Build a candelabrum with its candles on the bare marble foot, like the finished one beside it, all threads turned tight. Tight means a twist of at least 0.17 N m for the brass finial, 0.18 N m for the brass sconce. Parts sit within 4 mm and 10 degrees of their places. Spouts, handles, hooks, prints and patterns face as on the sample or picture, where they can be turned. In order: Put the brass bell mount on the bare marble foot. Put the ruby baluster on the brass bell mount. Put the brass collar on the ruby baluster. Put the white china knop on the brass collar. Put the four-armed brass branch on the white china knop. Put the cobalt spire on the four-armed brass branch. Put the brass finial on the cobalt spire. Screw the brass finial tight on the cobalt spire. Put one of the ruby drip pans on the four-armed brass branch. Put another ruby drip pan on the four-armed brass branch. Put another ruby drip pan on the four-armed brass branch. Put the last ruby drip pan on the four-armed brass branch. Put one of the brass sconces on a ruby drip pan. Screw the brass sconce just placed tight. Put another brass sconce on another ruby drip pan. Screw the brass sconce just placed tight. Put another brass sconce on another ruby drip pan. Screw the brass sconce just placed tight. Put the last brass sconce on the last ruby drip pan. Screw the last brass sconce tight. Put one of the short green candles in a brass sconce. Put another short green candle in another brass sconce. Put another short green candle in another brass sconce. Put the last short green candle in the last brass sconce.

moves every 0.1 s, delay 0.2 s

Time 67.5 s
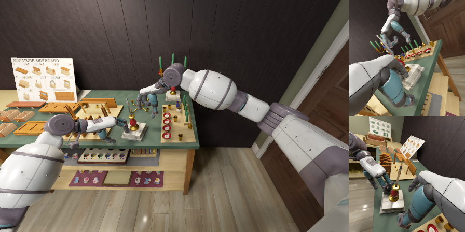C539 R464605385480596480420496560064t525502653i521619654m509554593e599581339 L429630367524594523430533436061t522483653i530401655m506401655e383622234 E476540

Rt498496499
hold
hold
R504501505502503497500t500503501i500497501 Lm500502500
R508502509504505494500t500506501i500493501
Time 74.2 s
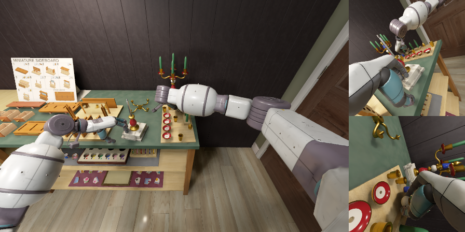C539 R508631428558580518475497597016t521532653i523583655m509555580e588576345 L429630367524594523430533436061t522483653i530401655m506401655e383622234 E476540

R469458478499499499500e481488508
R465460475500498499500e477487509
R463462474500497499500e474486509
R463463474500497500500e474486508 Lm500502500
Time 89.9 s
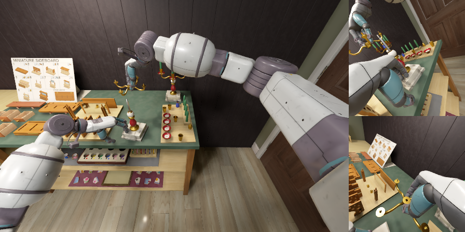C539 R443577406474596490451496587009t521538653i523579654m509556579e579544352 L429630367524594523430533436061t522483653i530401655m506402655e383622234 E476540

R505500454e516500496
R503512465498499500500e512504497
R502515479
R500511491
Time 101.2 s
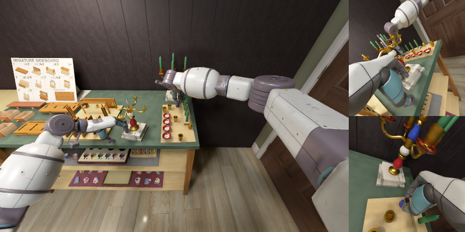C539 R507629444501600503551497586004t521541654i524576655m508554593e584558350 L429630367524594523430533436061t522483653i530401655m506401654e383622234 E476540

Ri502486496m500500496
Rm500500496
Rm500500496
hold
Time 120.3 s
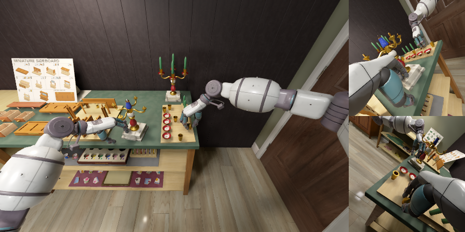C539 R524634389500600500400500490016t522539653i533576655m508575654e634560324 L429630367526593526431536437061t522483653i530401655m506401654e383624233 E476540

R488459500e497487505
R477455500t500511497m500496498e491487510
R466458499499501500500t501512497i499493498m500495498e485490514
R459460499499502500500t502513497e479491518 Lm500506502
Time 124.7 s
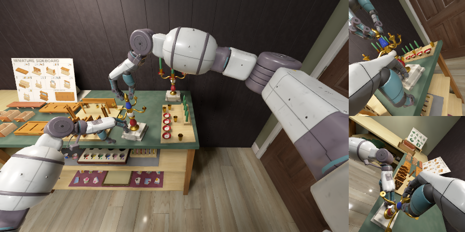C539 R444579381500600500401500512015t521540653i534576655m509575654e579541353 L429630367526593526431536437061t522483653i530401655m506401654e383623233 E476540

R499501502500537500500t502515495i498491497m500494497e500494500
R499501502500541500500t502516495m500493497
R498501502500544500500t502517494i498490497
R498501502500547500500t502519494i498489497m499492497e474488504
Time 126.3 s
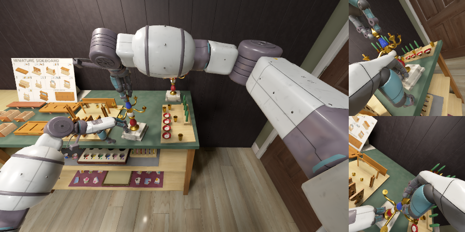C539 R444579381499600500494500600019t520536653i534576655m508576654e562533354 L429630367526593526431536437061t522483653i530401655m505401654e383623234 E476540

hold
Lm500507502
hold
Rt501501500i500501500m500501500
Rm501502500
Rt501500500
hold
R499502501 Lm500506501
R499502501499498499500
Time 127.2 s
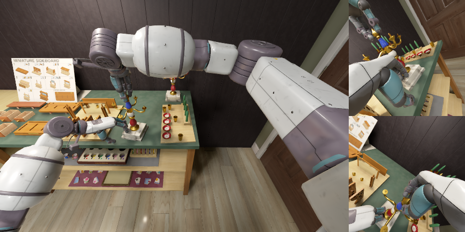C539 R444579381500600500494500600024t521536653i534580655m509580654e562533354 L429630367526593526431536437061t522483653i530401655m506401655e383623234 E476540

R499502501499488499500e512497499
R499502502500476500500
R500502503500462501500 Lm500507500
R501503503499452501500e541505495
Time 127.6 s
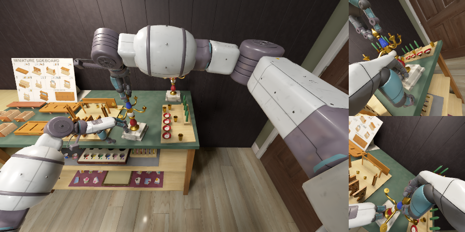C539 R444579381501600500484500599024t521535653i534580655m509580654e563533354 L429630367526593526431536438061t522483653i530401655m506401655e384624234 E476540

R501502504499450501500
R500500504500454501500e526505496
R499502502500457501500e515511498
R498501503499458501500
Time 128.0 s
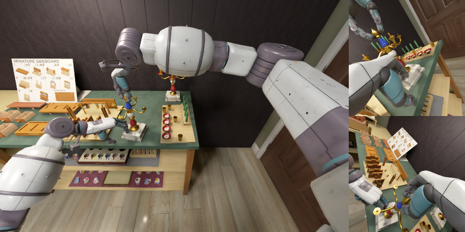C539 R444580381501600500429501570024t521535653i534580655m509580654e576535353 L428631367526593526431536437061t522483653i530401655m506402654e383624233 E476540

R498500503499458502500
R499502504499459501500e491515502
R499502504499458501500e481523503
R497501503499458500500i499499500e467535504 Lm500507502
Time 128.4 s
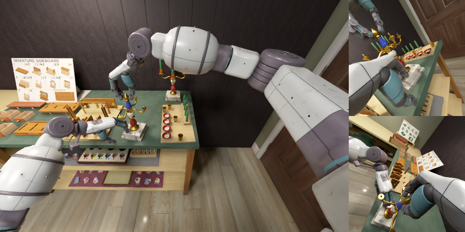C539 R445579381500600501402500520024t521535653i534580655m509580654e580539352 L429630367526593526431536437061t522483653i530401655m506401654e383623234 E476540

R498503503499460500500t501503500i499496500m500497500e463536503
R498504503499465500500t501504500i500495500m500496500 L500516501
R498502503499476500500i500495500
Rt500503501i500500499m500496501
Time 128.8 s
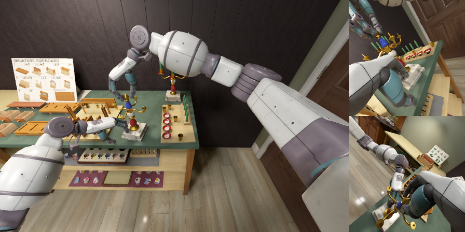C539 R444579382500600501404500471023t521536653i533579655m509580654e570551354 L429630367526593526431536437061t522483653i530401655m506401654e383623233 E476540

R499502502499505499500t500507498i499495498m499497499 L500517500
R500502502499519499500t501520493i498489496m499492496
R500502502500531499500t502521493
R500501501500539500500e533490497 L501516501
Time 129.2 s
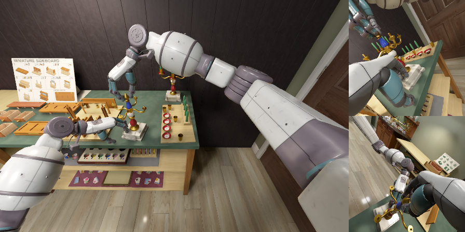C539 R444579382500600500411499454018t522538654i534577654m509575655e564553354 L429630367526593526431536437061t522483653i530401655m506401654e383624234 E476540

R499501501500543500500t504522492i498488496m500492496
R499501501500544501500t504525491i498486496m500491496
R499501501500543501500t504526491m499490496e514494498
R499501501500543500500t504525491
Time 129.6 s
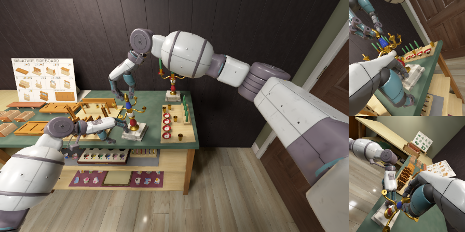C539 R444580382501600499400501510014t520541652i534576654m509574653e575550353 L429630367526593526431536437061t522483653i530401655m506401654e383624233 E476540

R498501501500543500500t505524492m499491496
R498501501501545499500t505522492i497488496
R498502501501547499500t505520493i497489496m500493497
R498502501500549499500t505519493i498490496e466490505
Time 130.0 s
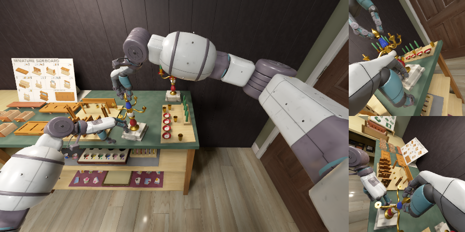C539 R444580381500600499424500564013t520541652i534575654m508574653e578547353 L429630367526593526431536437061t522483653i530401655m506401654e383624233 E476540

R497501502500551499500t504518494m500494497
R497502502500552498500
R497502501500552498500t504519493e446480502
R496502501500552498500t505521493i498489497m500493497e448455499
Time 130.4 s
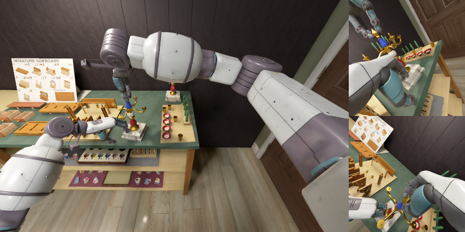C539 R444580381498600499482501598014t520540652i534576654m508574653e567544354 L429630367526593526431536437061t522483653i530401655m506401654e383624234 E476540

R497501501500552498500t505522492i497488496m500492497e448438494 Lm501506501
R497501502499547497500t506524491i497487496m500491496e451443491 Le500500503
R497501502499539498500e458456490
R498501502499526498500t503512496i499493498m500495498e471472491 Le499503502
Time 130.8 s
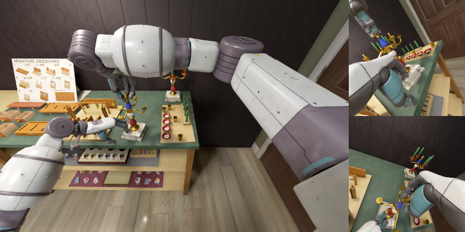C539 R444581381498600500551501586014t520541652i534576654m508574653e548532354 L428631368525593526431536437061t522483653i530401655m506401655e383624234 E476540

R498501503499512499500t500499500i501500500m500500501e485481494 Lm500507501
R498501502499503499500m500501500 L501516501
Rt500499500i500501500
R498501502
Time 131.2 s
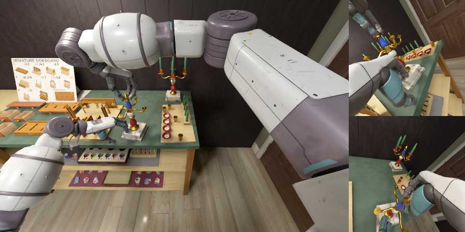C539 R444579381499600500575500566016t520539652i534577654m508575654e536517351 L429630367526593526431536437061t522483653i530401655m506401654e383623233 E476540

Rt500499500i499501500m500501500
Rm500501499e499496499
Rt500499500i500501499e499492498
hold
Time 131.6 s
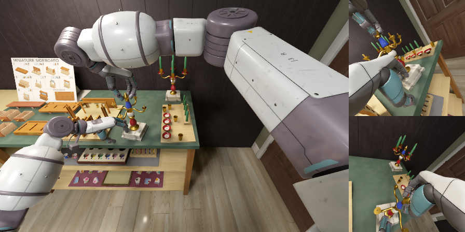C539 R444579381500600500575500567019t520539652i534579655m508577654e536516350 L429630367526593526431536437061t522483653i530401655m506401654e383623233 E476540

R499502502 Lm500507502
hold
hold
hold
Re498492498
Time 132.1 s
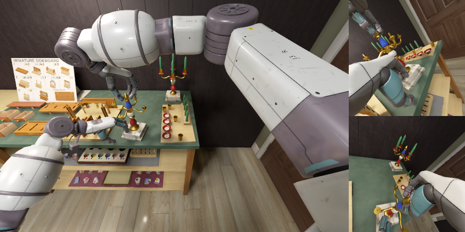C539 R444579381500600500575500567020t520538652i534579654m508578653e536514350 L429630367526593526431536437061t522483653i530401655m506401655e383623234 E476540

R499503503 Lm499507501
Re499493498
R499504503500499500500
R499502503500489500500
R499501503500477500500e520492501
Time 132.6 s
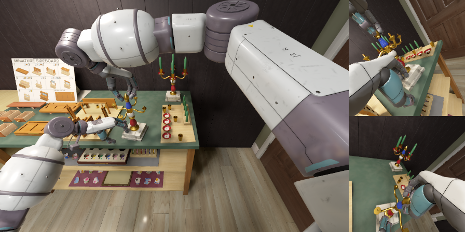C539 R444580381500600500575500567020t520538652i534579654m508578653e535512350 L429630367526593526431536437061t522483653i530401655m506401655e383624234 E476540

R500501502500464500500m500499501
R500501502500455500500e547494503
R501503502499449501500
R500502503499448501500e557504502 Lm501506501
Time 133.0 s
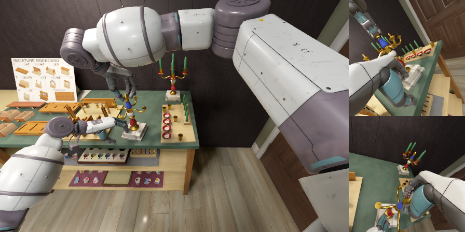C539 R444579381500600500553500585020t520538652i534579654m508578653e542509350 L429630367526593526431537438061t522483653i530401655m505401655e383623233 E476540

R500503503500448501500m500499499
R500501503500449501500e553511499
R500501503499451502500
R500501503499453502500e539515498
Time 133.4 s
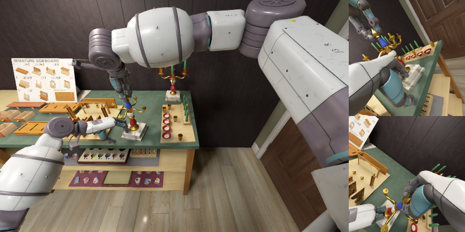C539 R444580381501600500485500599020t520538652i534579654m508577654e562511351 L429630367526593526431536437061t522483653i530401655m506401654e383623233 E476540

R500503503499457502500t500501500
R500502503499460501500
R499502503499462501500
R499502504499463501500
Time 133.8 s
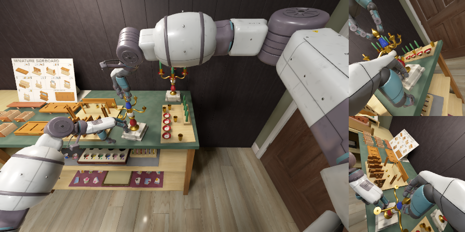C539 R444580381501600501428500569020t520538652i534579654m508577653e577516350 L428630367526593526431536437061t522483653i530401655m506401654e383623233 E476540

R498502504498463501500
R499502504498463501500 Lm499507501
R499503503499461500500
R499503503499460500500t501499501i499502501m501503502
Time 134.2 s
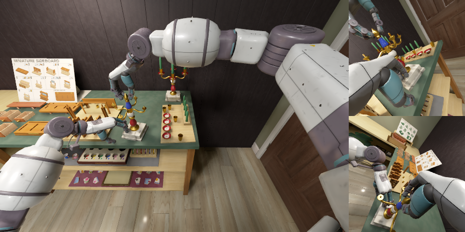C539 R444580382501600501403501523020t520538652i534579654m508577653e580525351 L428630367526593526431536437061t522483653i530401655m506401654e383623233 E476540

R498503502498462500500t501498501i499499501
R498503503498467500500i500497501e469514505
R498503502499477499500i500495500m500501500 Lm500506501
R498502502499489499500t500501500i500497500m500499500
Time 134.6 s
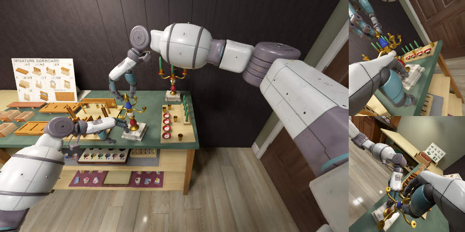C539 R444580382500600501405500470022t521537653i534580655m509579655e572536354 L429630367526593526431536437061t522483653i530401655m505401654e383623233 E476540

R499502502499504499500t502515496i499494498m499492497
R500502503499517500500t503528491i498488496m499486495
R500502502500529500500t503527491m499488495e525488497 Lm500507501
R499501501500536500500t503522493i498488496m500492497
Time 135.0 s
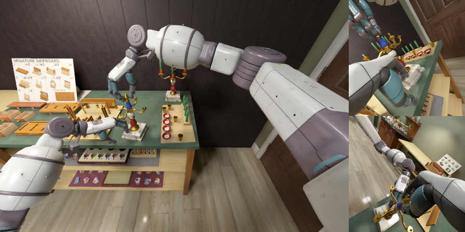C539 R444580382500600500411500454019t521537653i534576655m509578654e567538354 L429631367526593526431536437061t522483653i530401655m506401654e383623234 E476540

R499501501500540500500t503524492i498487496m500491497
R498501501500539500500t504525491i498486495m500491496e520475494
R498501501500538500500t504528490i497485495m499489496 Lm501506502
R498501501500537500500t504525492i497487496m499490496
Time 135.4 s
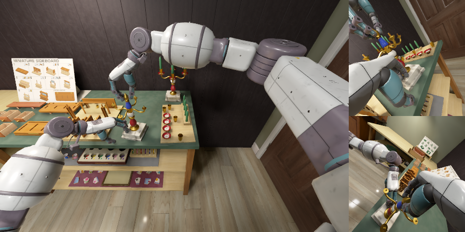C539 R444580382501600500400501498014t521540653i534575654m509574653e577531352 L429630367526593526431536437061t522483653i530401655m506401654e383623233 E476540

R498501501500537501500t504523493i497489496m500491497
R498501501500537500500t504521493m500493497
R498502501500539500500t504519494i498490496
R498502501500542499500t504517495i498491497m500494498
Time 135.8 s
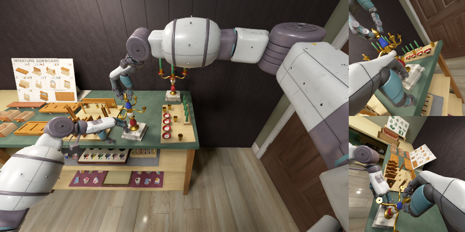C539 R444580381500600499412500548013t520540653i534575655m508574654e581522351 L428630367526593526431536437061t522483653i530401655m506401654e383623234 E476540

R498502501500545499500t504516495 Lm500506501
R497502502500548499500e459484502
R497502502500550499500
R497502502500552498500e444486500
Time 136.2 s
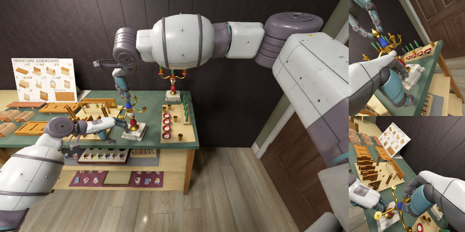C539 R444580381499600499453501588014t520540653i534576654m509575654e573517351 L428630367526593526431536437061t522483653i530401655m506401654e383623233 E476540

R497502502500553498500 Lm499506502
R497502502500552497500e442495497
R497503502499549497500e443483491
R497502502499541498500e450473487
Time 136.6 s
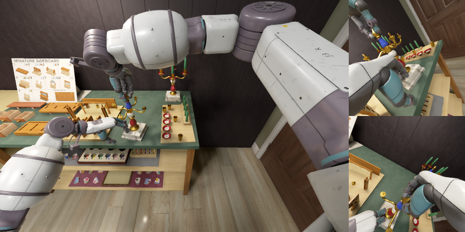C539 R444580381498600499522501598014t520540653i534575654m509574654e554513351 L429631368525593526431536437061t522483653i530401655m506401654e383623234 E476540

R497502501500531498500e462473486
R498502502500517498500 Lm500506501
hold
hold
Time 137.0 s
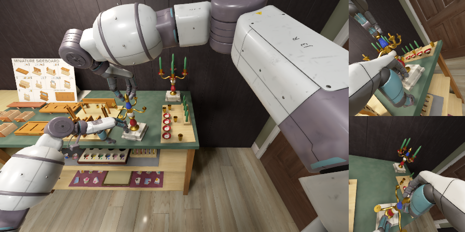C539 R444580381499600500571500570014t520540653i534575655m509574654e536505348 L429630367526593526431536437061t522483653i530401655m505401655e383623234 E476540

Rt504513497i499493498m500495498e498496498
R498502501499498500500t502506499i499497499m500498499e499489496
R498502501499489500500t499500500i500501500m500501500e506483495 Lm501506501
R499502502499477500500t500499500
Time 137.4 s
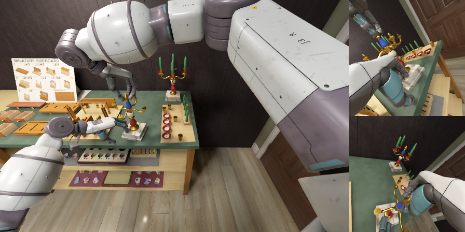C539 R444580381500600500575500566014t520540653i534576655m509574654e533503346 L429630367526593526431536437061t522483653i530401655m505401654e383623233 E476540

R499503502499463500500
R500503502500454501500t500499500i500500499m500501500
R500502502500449501500t500498500i500501500m500502500 Lm500507501
R500502502500449501500t500497500i500503500m500503500e557508505
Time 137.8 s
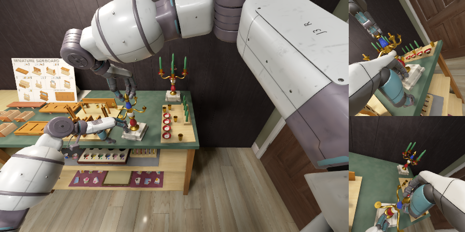C539 R444580381501600500553500585018t520539653i534578655m509576654e540499346 L429630367526593526431536437061t522483653i530401655m506401654e383623234 E476540

R499502502499449501500
R500502502499449501500m500502500e554515502
R501502503499451502500
R500501503499455502500e539516500
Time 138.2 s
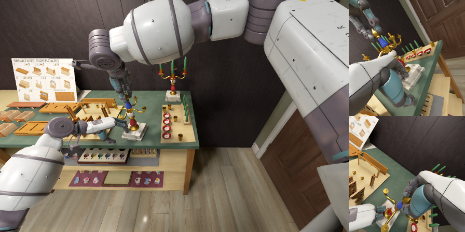C539 R444580381501600500485500599023t520536653i534580655m508579654e561502348 L429630367526593526431536437061t522483653i530401655m506401654e383623233 E476540

R500502504499459502500i500499500m500499500
R499502504499462501500
R500503504499464501500
R499502504498465501500t501500500
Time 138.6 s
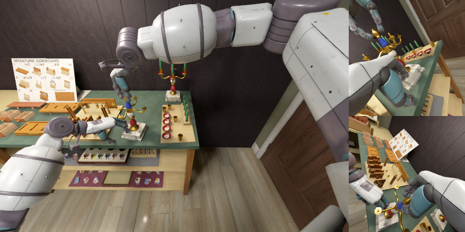C539 R444580381501600501433500574024t520536653i534581655m508580654e576508348 L428630367526593526431536437061t522483653i530401655m506401654e383623233 E476540

R500503504498465501500i500501500m500501500e503525505
R499503504498465500500
R499502504499463500500
R498503503498461500500
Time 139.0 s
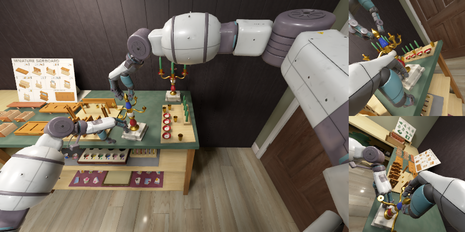C539 R444580381500600501404500526023t521536653i534580655m508580654e580517350 L428631367526593526431536437061t522483653i530401655m506401654e383623233 E476540

R499503503498462500500t501502500i500497500m501498500e474528508
R498503503498466500500t500505500i500495500m501496500
R498502502499473499500i500495500m500496500
R498501501499484499500t500501500i500495500m500495500
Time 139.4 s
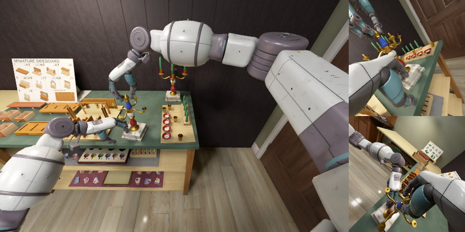C539 R444580382499600501403500474023t521536653i534580655m509580654e574529353 L429631367526593526431536437061t522483653i530401655m506401654e383623233 E476540

R499502501498497499500t501509498i499496499m500497499e496499500
R499502501498512499500t502521493i498491496m499493496
R500502502499525499500t503529489i498489495m499490494
R499501501500533499500t502525491i498490496m499491496e527480494
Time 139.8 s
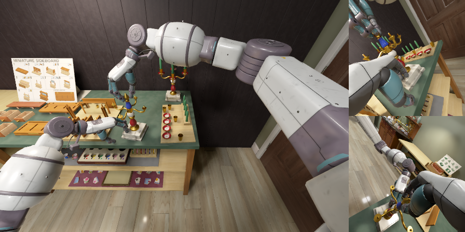C539 R444580382499600500412499452017t522538654i534575655m509575654e567532354 L429630367526593526431536437061t522483653i530401655m506401654e383623233 E476540

R499501501500538500500t503525491i498488496m500490496
R498501501500538501500t503526491i498487496e520469492
R498501501499537501500 Lm500507502
R498501501500535500500t503525491i498489496
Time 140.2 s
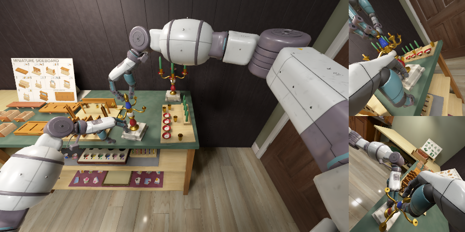C539 R444580381501600500400501491014t521541653i534575654m509575653e576525352 L428630367526593526431536437061t522483653i530401655m506401654e383623233 E476540

R498501501500535500500t504524492i497490497
R498501501500534500500t504522493m499491497
R498501501500534500500t504521493i498491497
R498501501500537499500m499492497 Lm500506501
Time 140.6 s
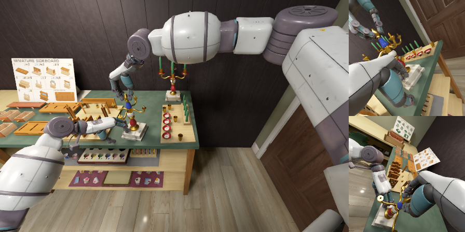C539 R444580381500600499408501540014t520541653i534574654m509575653e580513349 L429630367526593526431536437061t522483653i530401655m506401655e383623233 E476540

R498501501500540499500t504519494
R497501501500544499500t504518494i498491497
R497502501500548499500e457481499
R497502502500551498500
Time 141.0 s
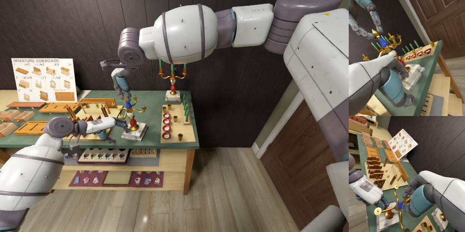C539 R444580381499600499440501580014t520541653i534575654m508575654e574506348 L429630367526593526431536437061t522483653i530401655m506401655e383623233 E476540

R497501501500552498500e443485497
R498502501500552498500
R498502502500552498500e442495495
R498502502499550498500
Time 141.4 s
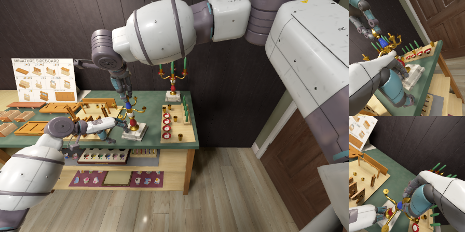C539 R444580381498600499503501600014t520541653i534575654m508575654e557501348 L429630367526593526431536437061t522483653i530401655m506401654e383623234 E476540

R498501501499542497500
R498502501499530498500
R499502501499516498500e481502497
R499501501 Lm499506501
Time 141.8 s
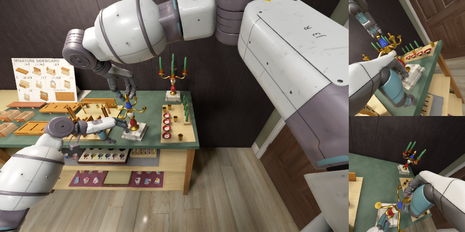C539 R444580381499600500565501576014t521541653i534575654m508575654e538501346 L429630367526593526431536437061t522483653i530401655m506401654e383623234 E476540

Rt503519494i498490497
hold
Rt502517495i498490497m500493498
R499502502t501508498i499496499m500497499
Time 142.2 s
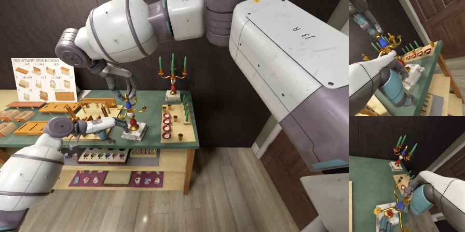C539 R444579381500600500575500566014t521541653i534576654m508575654e533501345 L429630367526593526431536437061t522483653i530401655m506401654e383623233 E476540

Rt500499500i500500499m500500499
R499502502499492500500i500501500m500501500 Lm500506502
R499502502499481500500
R500502502500468500500t500499500i500501500m500501500e530494503
R500502503500457501500t500498500i500501500m500502500
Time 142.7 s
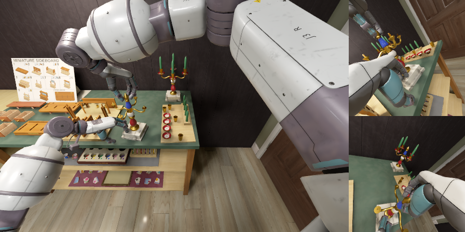C539 R444579381500600500570500572017t521539653i534577655m508577654e534501346 L429630367526593526431536437061t522483653i530401655m505401654e383623233 E476540

R500502502500450501500t500497500i500502500m500502500e552497504
R500502502499448501500t500498500m500502500
R500502502499448501500e556506502
R500502503499449501500 Lm501506501
